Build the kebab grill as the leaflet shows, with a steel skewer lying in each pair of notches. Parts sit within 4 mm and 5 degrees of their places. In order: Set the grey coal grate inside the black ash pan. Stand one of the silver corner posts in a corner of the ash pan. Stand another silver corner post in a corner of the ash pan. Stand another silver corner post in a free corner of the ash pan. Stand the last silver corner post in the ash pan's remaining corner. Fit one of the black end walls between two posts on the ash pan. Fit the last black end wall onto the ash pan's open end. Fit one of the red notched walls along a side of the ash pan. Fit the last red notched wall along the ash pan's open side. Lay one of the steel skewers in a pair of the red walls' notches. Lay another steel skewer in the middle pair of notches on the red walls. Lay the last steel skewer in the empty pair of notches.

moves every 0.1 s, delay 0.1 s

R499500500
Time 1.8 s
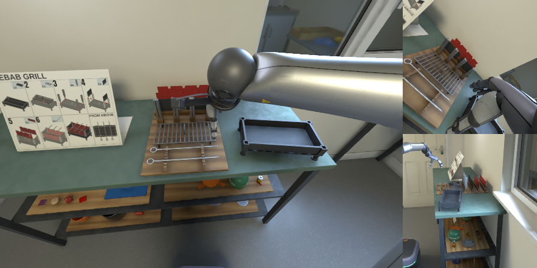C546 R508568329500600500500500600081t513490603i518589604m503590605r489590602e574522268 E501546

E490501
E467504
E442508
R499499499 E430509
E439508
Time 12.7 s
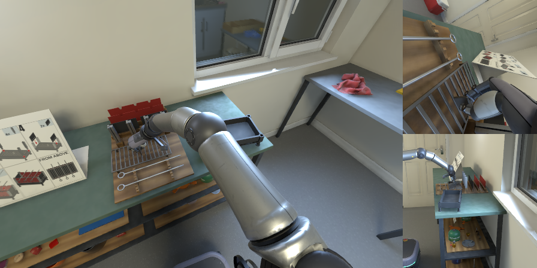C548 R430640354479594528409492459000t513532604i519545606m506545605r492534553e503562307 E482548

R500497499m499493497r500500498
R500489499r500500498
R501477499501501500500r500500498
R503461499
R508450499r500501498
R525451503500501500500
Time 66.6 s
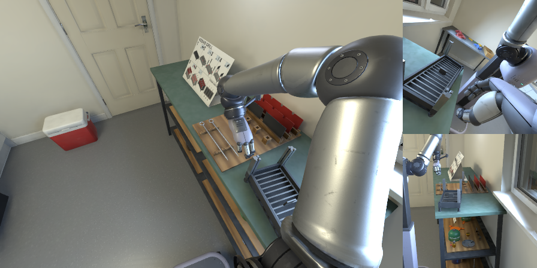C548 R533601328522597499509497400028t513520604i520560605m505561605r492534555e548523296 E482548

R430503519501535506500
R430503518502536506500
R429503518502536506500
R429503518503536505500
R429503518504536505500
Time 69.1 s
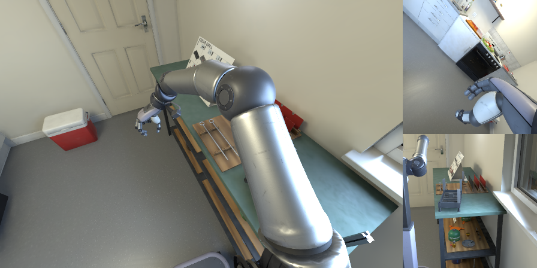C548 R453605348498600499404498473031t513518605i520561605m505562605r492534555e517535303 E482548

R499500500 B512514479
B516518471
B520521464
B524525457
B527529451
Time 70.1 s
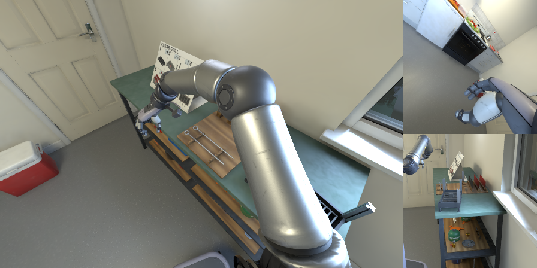C548 R454605348498600499404498473031t513518605i520561605m505562605r492534555e517535303 E482548

B544544423
B546545421
B547546419
B547547418
B548548417
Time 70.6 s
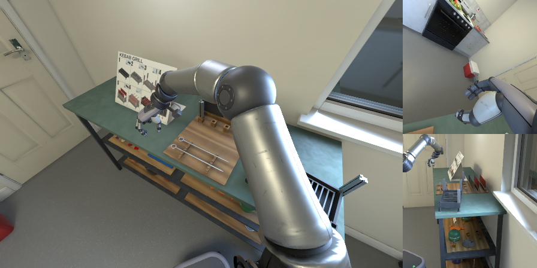C548 R454605348498600499404498473031t513518605i520561605m505562605r492534555e517535303 E482548

B548548418
B547547418
B546546420
B545545422
B543543425
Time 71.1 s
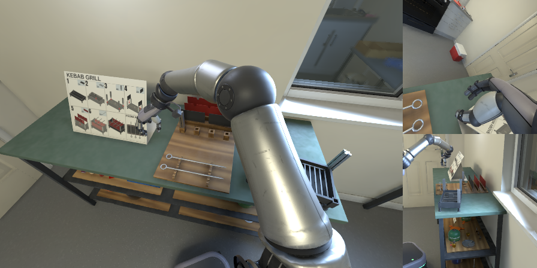C548 R454605348498600499404498473031t513518605i520561605m505562605r492534555e518535303 E482548

B541541428
B539539432
B536537437
B533534442
B529531448
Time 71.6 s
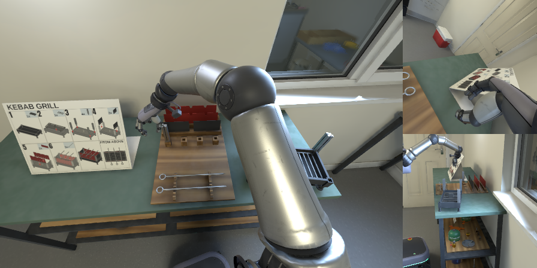C548 R454605348498600499404498473031t513518605i520561605m505562605r492534555e518535303 E482548

B526527454
B522524460
B518520467
B514515474
B510511482
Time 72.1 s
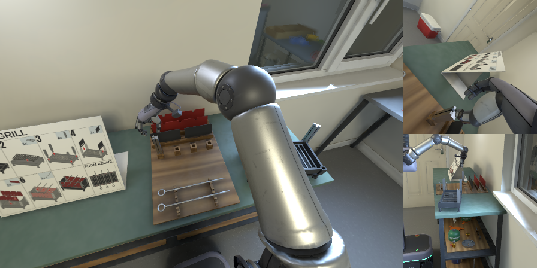C548 R454605348498600499404498473031t513518605i520561605m505562605r492534555e518535302 E482548

B506507489
hold
hold
hold
hold
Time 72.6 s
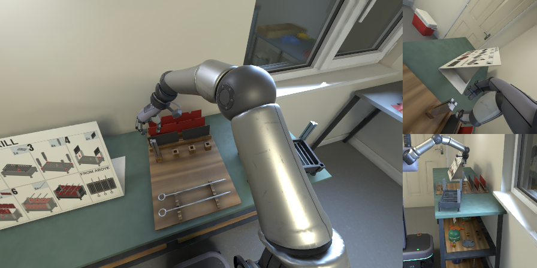C548 R454605348498600499404498473031t513518605i520561605m505562605r492534555e518535303 E482548

hold
hold
hold
R500500498
R498506497500499500500
R495513496
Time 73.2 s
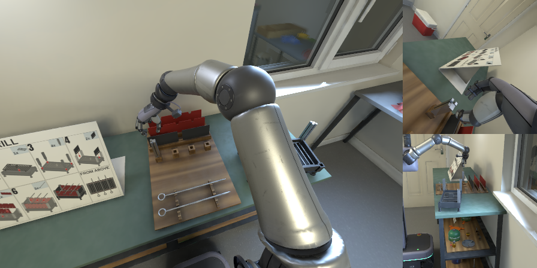C548 R454605348498600499404498473031t513518605i520561605m505562605r492534555e517535303 E482548

R494521495501498500500
R495525496
R497528497
R499528498500500501500t500505500i500496500m500496500
R499525499i500495500
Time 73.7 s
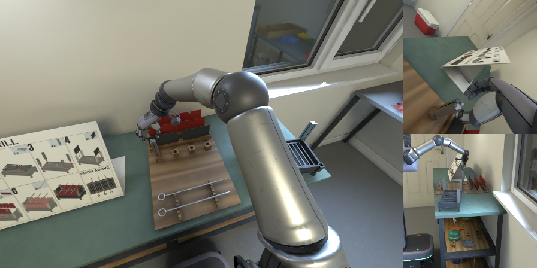C548 R452613347498600500404498471031t513518605i520561605m505562605r492534555e516538305 E482548

R500521499t500505500i500495500m500496500
R500513499t500505500i500495500m500496500
R500506498i500495500m500496500
Rt500504500i500495500m500496500
Rt500499500i500499500m500495500
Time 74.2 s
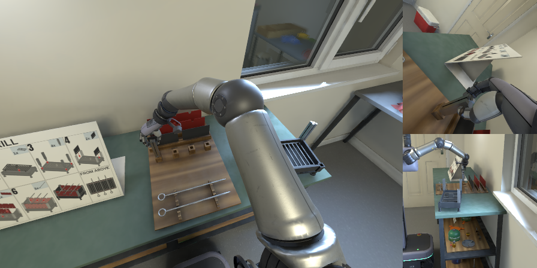C548 R452621347497600500404497471018t513524605i520555606m505555605r492534555e516543307 E482548

Rt500505498i499498499m500499499
Rt501512496i499495498m500497498r500500498
Rt502518495i499493498m500496498
Ri499492498m499494498r500500497
hold
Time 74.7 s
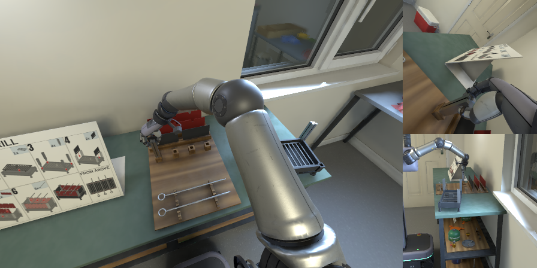C548 R452621347497600500404497471016t513526604i520553605m506554605r492534554e516543307 E482548

Rt501514495i499491497r500500498
R499496499r500500498
R499489499r500500498
R499479499500500499500
R500471499r500500498
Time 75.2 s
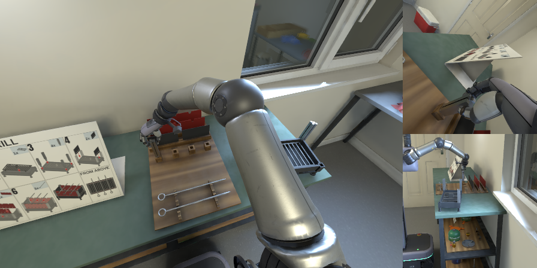C548 R452620347497600500404497471015t512526604i520553605m505554605r492534550e516542306 E482548

R508465501500502499500
R521463505500508500500
R539466510500515500500r500501499
R556474515500522500500e537468486
R569482519500527500500e542471485
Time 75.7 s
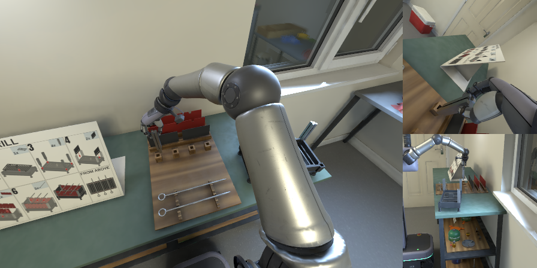C548 R458608349498600500402498478015t512526604i520553605m505554605r492534548e521534303 E482548

R575487521500529500500e543475484
R578488521500530500500r500501499e543479483
R578489521500530500500e539482483
R578489521500531500500
R577489521500531500500
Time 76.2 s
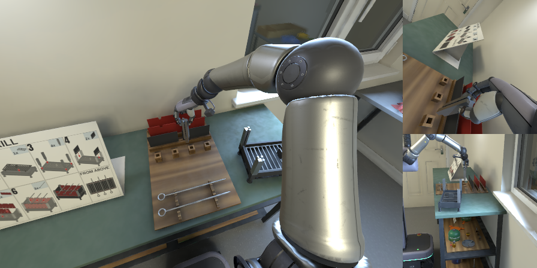C548 R487602358497600501402497518015t512526604i520553605m505554605r492536547e538523297 E482548

R577488521500531499500
R577488521500530499500
R577488522500530499500
R577489522500530500500e514497492
R576489522500531500500
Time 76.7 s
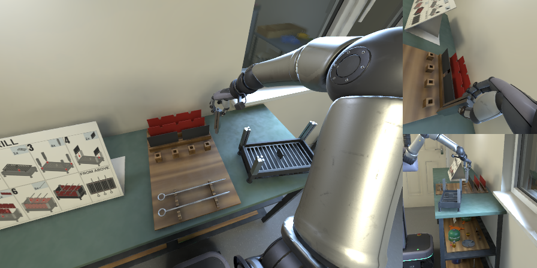C548 R519597368498600501419497559015t512526604i520553605m505554605r492536547e550520291 E482548

R575489521500530499500
R568489519501527499500
R555491515501522499500
R537494510501515499500
R520496505
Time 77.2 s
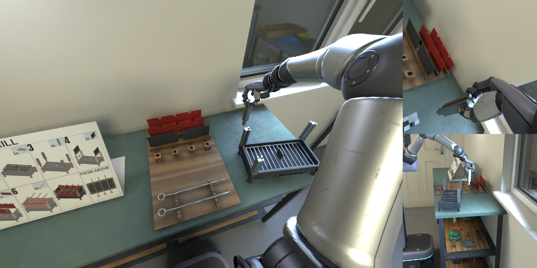C548 R549594377499600502448497586015t512526604i520553605m505554605r492536547e554520290 E482548

hold
hold
hold
hold
Rt503515495m500493497 B498499496
